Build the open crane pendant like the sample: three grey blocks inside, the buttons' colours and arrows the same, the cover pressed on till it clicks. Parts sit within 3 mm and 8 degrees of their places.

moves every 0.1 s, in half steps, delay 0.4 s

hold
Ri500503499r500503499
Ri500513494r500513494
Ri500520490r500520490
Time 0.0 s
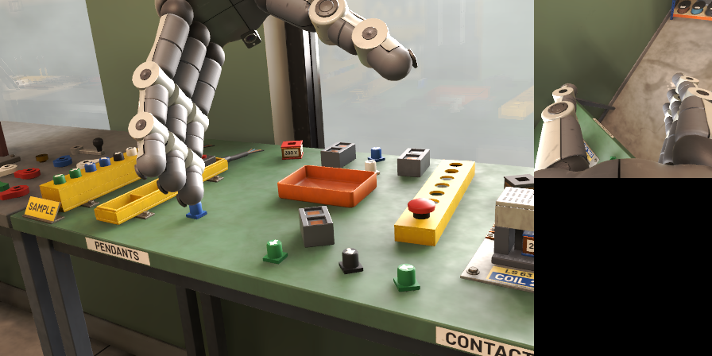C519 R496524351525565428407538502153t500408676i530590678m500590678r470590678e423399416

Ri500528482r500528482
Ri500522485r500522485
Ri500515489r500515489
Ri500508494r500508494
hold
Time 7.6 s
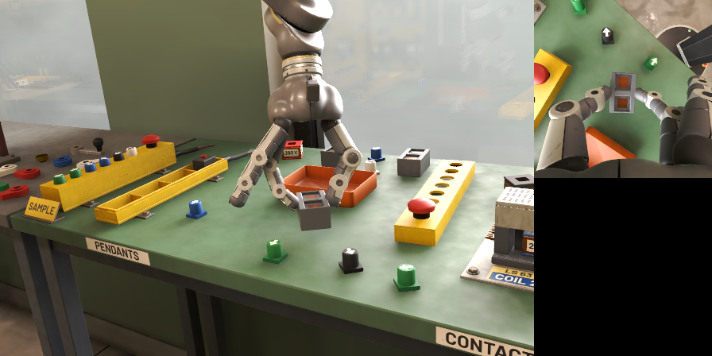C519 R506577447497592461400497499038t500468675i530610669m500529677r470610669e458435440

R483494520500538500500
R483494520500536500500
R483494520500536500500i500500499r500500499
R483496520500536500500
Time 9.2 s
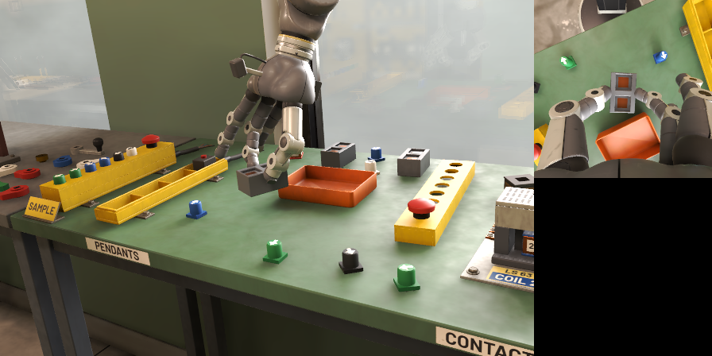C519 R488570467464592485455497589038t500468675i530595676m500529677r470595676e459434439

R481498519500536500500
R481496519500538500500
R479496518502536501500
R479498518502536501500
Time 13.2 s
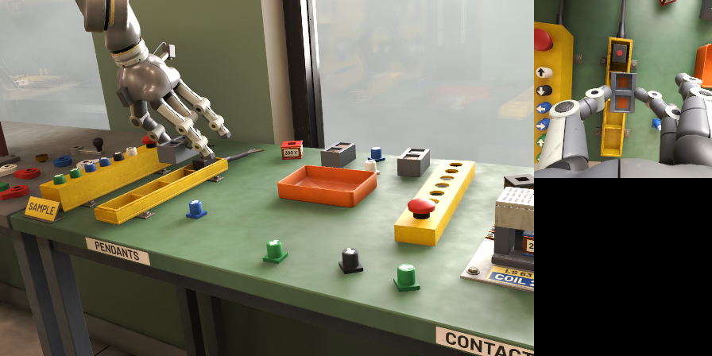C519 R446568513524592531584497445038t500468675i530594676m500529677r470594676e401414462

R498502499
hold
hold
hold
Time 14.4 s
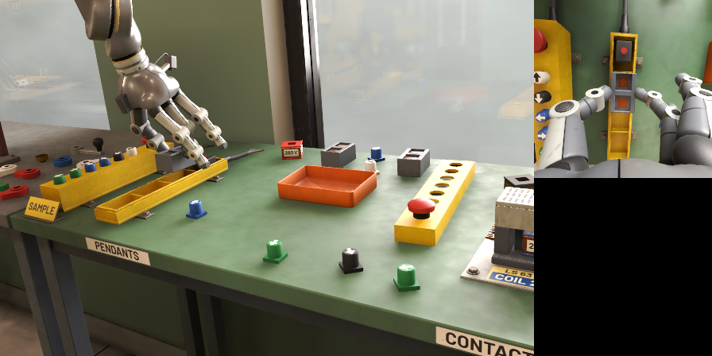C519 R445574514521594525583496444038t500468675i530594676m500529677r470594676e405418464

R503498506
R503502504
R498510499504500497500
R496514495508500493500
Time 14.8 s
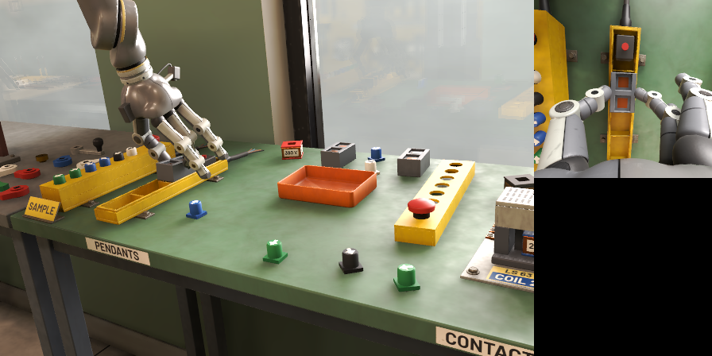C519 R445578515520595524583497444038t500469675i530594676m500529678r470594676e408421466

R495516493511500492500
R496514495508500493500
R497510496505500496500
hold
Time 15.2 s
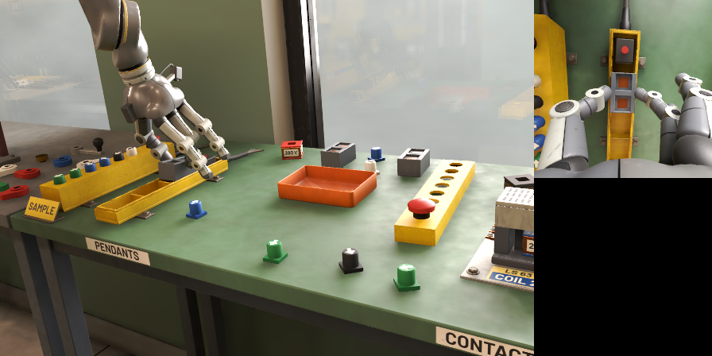C519 R445579515521595525583497444038t500469675i530594676m500529678r470594676e407423467

hold
Rt500515495m500476492
Rt500505499m500491498
Rt500499500m500501500
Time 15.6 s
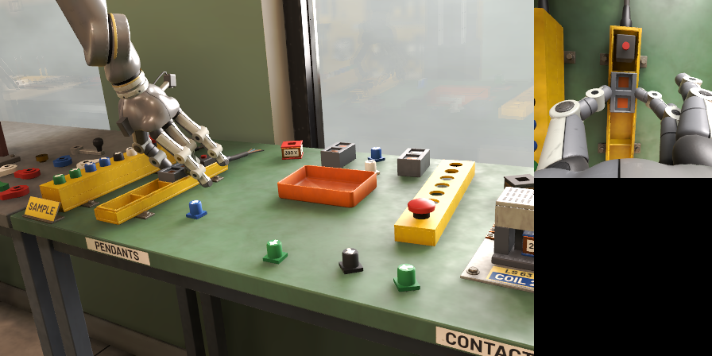C519 R444582515525592530583496444038t500469675i530594676m500530678r470594676e392428472

R500500500t500498500m500502500
Rt500497500m500503500
Rt500496500m500503500
Rt500492500i500515492m500507500r500515492
Ri500520489m500506500r500520489
Ri500522487m500504500r500522487
Ri500517488r500517488
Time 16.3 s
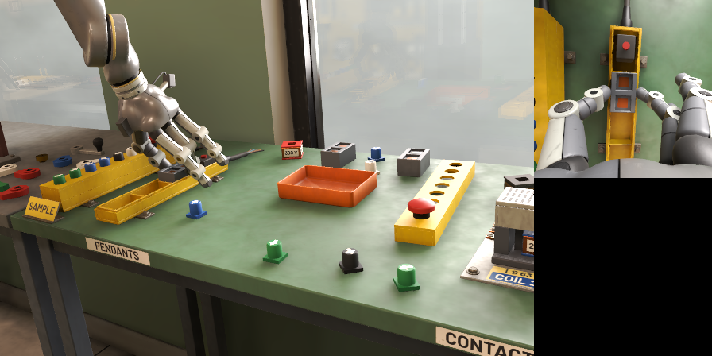C519 R444582515525592530583496444043t500467675i530594676m500533678r470594676e392428473

Ri500512491r500512491
hold
R501498498t500500501i500504496r500504496
hold
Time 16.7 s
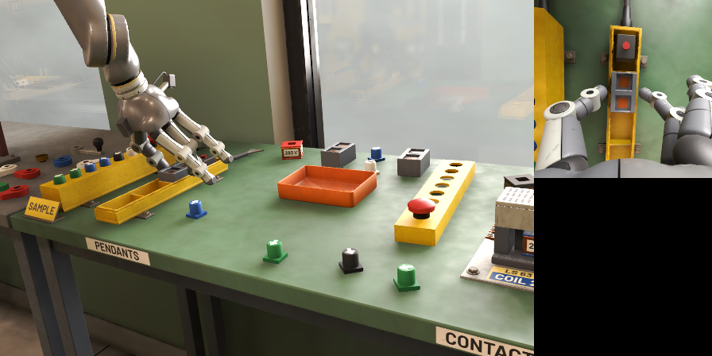C519 R444582515525592530583496444056t500460675i530612667m500539678r470612667e392428473

R500494500i500501499r500501499
R500478500i500505496r500505496
R507460499i500505496r500505496
R539458495i500503497r500503497
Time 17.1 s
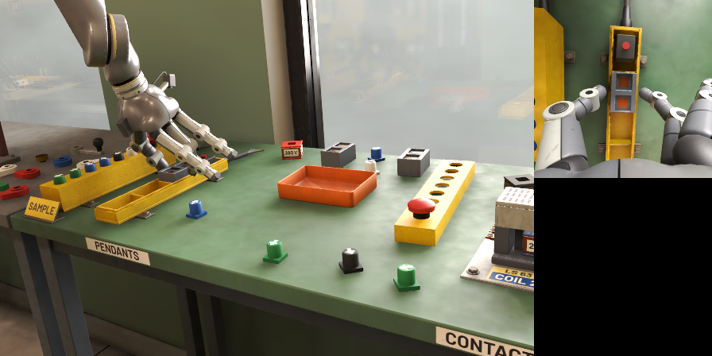C519 R444581514525592530583496444057t500459675i530624658m500539678r470624658e392428473

R571468494497500501500
R582482494496498503500
R581488493i500503497r500503497
R574492494497498501500
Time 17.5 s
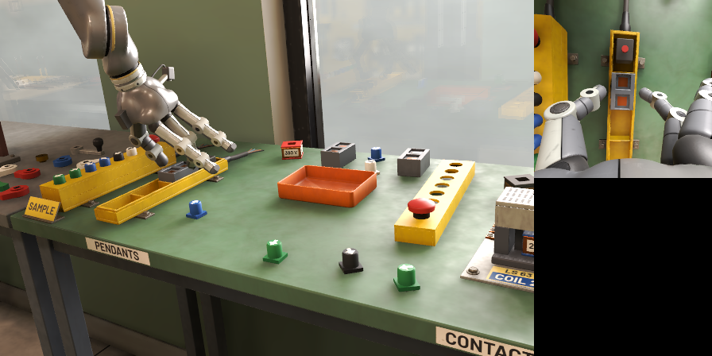C519 R446575514525592531583496444057t500459676i530625657m500539678r470625657e396421468

R571494494497498501500
R571496494497498501500
R571496494497498501500
R573494495
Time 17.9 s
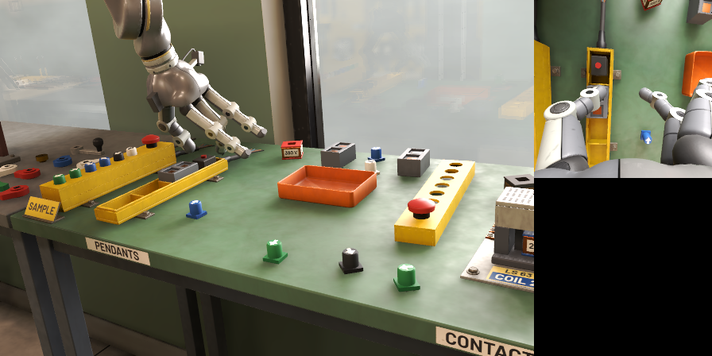C519 R462572513524593529583496445057t500459676i530622660m500539678r470622660e414419462

R574496494499498502500
R583496492496498503500
R595498491
R602498491497498501500
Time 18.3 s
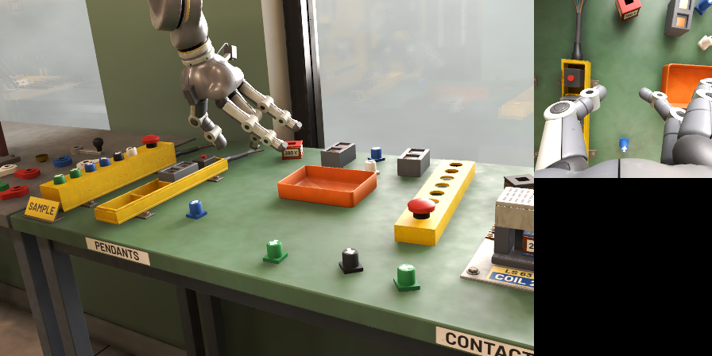C519 R477571512524593527584494446057t500459676i530622659m500539678r470622659e436420451

R602498491497498501500
R601498492497498501500
R601498492496498500500
R603498493496498500500
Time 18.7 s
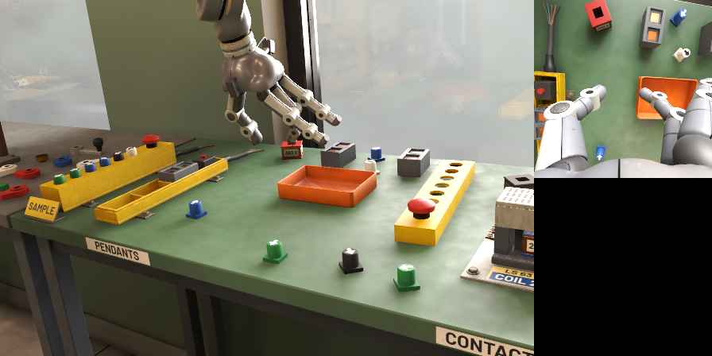C519 R496570510522594525585494447057t500459676i530622659m500539678r470622659e456427436

R601498492497498501500
R601498492497498501500e524564492
R603498493498498499500
R597498497496498498500
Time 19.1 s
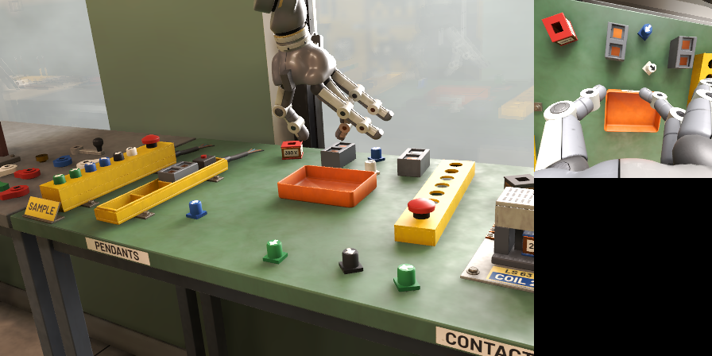C519 R519569508521595522586493449057t500459676i530622659m500539678r470622659e470440425

R590498493e512584511
R566502494e508570511
R537512495e503544508
R513512500e503526504
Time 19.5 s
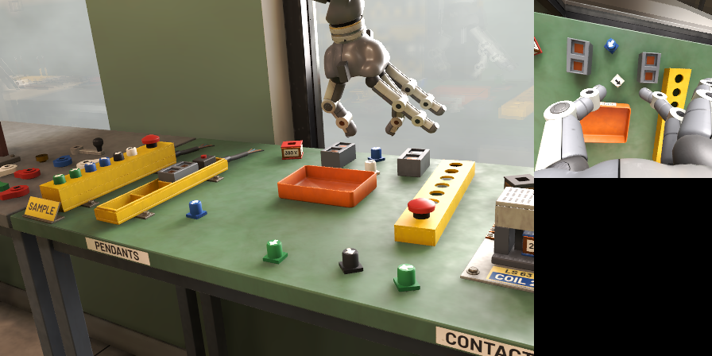C519 R542569507519596520587493451057t500459676i530622659m500539678r470622659e476456423

R504508502e503516499
R503502499e504506497
hold
R500498500500500500500
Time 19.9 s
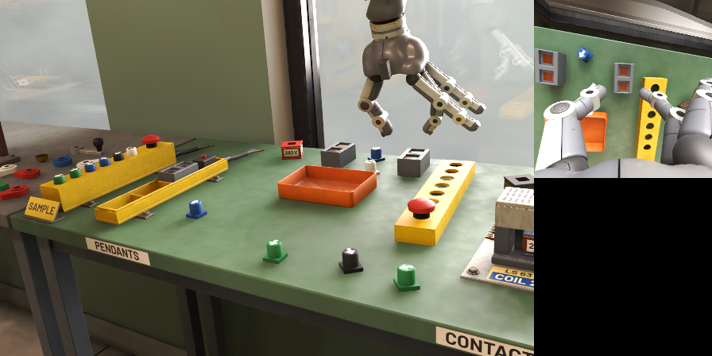C519 R556570505519596519587492452057t500459676i530622659m500539678r470622659e478472426

R499502502
hold
hold
R501508503
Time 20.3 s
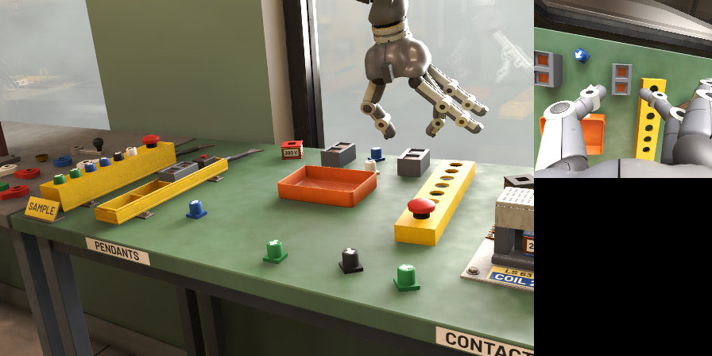C519 R557571505520596519587491451057t500459676i530622659m500539678r470622659e478474425

R505524507
R507540513
R508548515
R508542511
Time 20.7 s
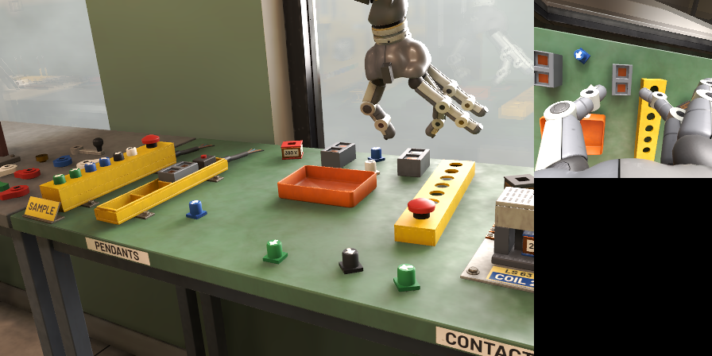C519 R557571506520596519587491452057t500459676i530622659m500539678r470622659e478474425

R505530507
R503516504
R502508501
R500504500
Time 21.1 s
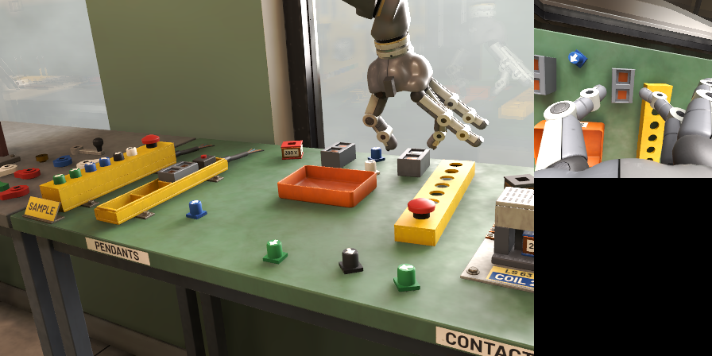C519 R559579508519596518587492452057t500459676i530622659m500539678r470622659e475484431

hold
hold
hold
Rt500506500i500502498m500495500r500502498
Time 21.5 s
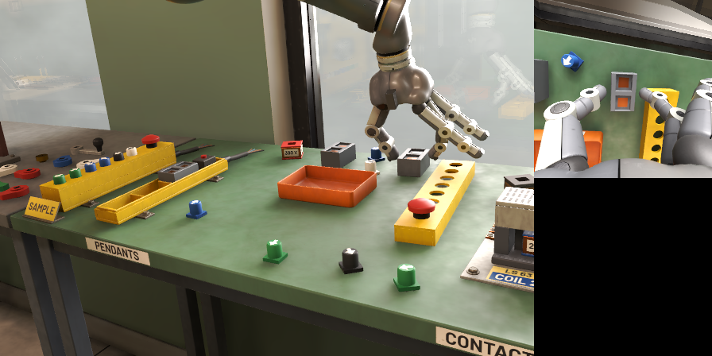C519 R559583509520596519587491452057t500459676i530622659m500539678r470622659e473490435

Rt500508500m500493500
Rt500506498i500501499m500491498r500501499
Rt500504500i500503497m500497500r500503497
Rt500505500m500496500
Rm500501501
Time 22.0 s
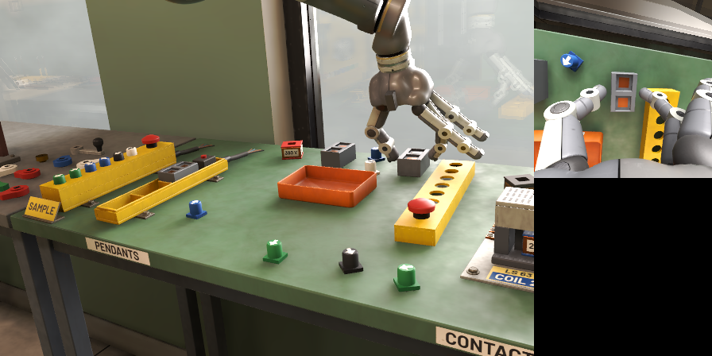C519 R559584509520596519587491452055t500460676i530622659m500538678r470622659e473490435

Rt500502500m500497500
Rt500509497i500501499m500485495r500501499
Rt500516494i500497502m500472490r500497502
Rt500520493i500494505m500468488r500494505
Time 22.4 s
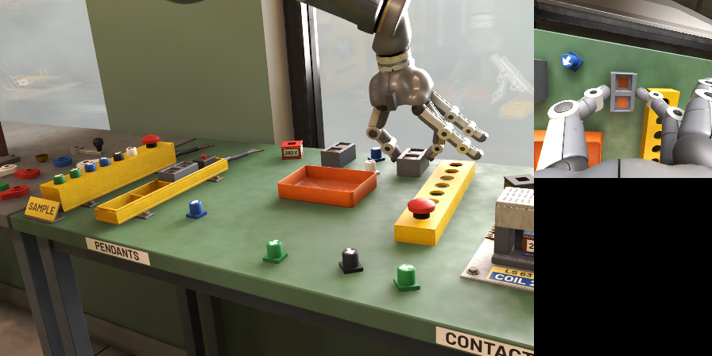C519 R559584509520596519587491452042t500467676i530621660m500532678r470621660e473490435

R500494500i500493505m500470489r500493505
R500474500t500520494i500495504m500469489r500495504
R496456500i500496503r500496503
R481452497i500494504r500494504
R463456496i500497502r500497502
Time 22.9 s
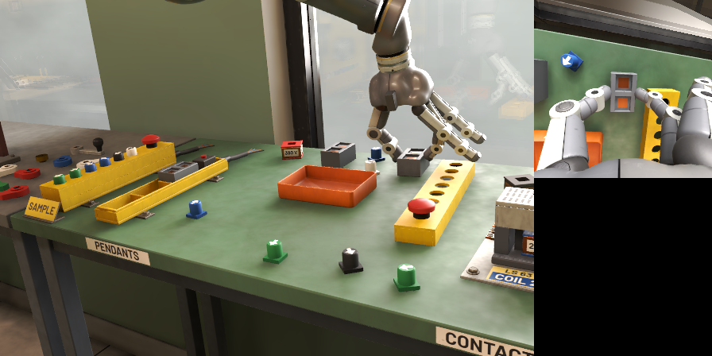C519 R559584509520596519587491452038t500469675i530615665m500530677r470615665e473490435

R454460496
R439468495t500520493i500498501r500499501
R421476495499502502500
R409482493
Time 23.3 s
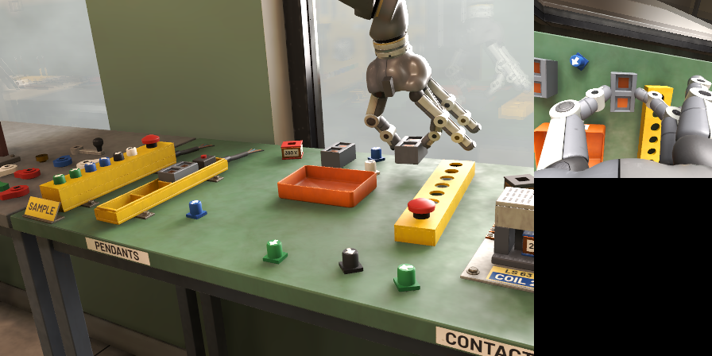C519 R557576509520596519587491452038t500469675i530610669m500530677r470610669e476480430

R400486492499502502500i500497502r500500499
R395490492
R393492493499502502500r500500499
R393494493r500494503
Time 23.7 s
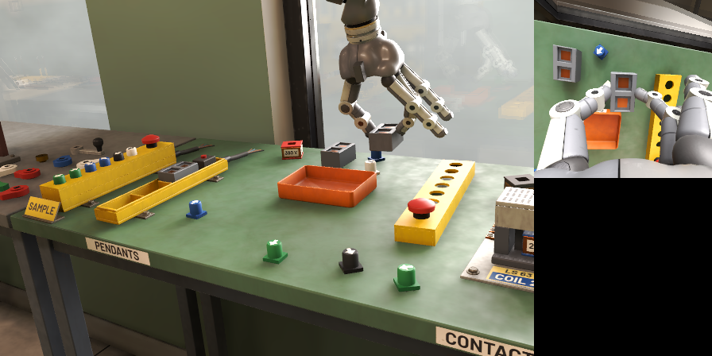C519 R544569508521596518587491451038t500469675i530606671m500530677r470607671e478462421

R395494494499502502500i500501499r500492505
R395496494r500492504
R395498494499502502500
R395498492i500498501r500497501
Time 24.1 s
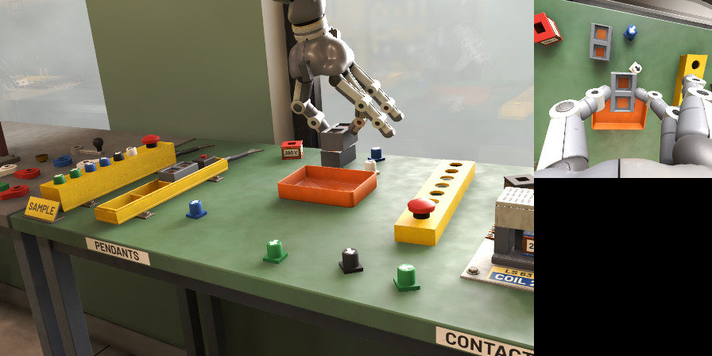C519 R521567506521596518586491449038t500469675i530604673m500530677r470606670e473444419

R394498491499502502500i500497502r500497501
R395498492
R395500494500502500500
R395500492
